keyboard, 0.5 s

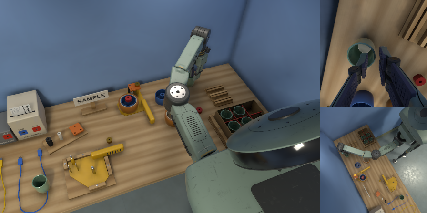R 205 944 1025, 0 100 0, 68 0 -73, 20. Base. Camera 1031, 2 76 65, 100 -3 0

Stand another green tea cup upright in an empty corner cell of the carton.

> f6 x20
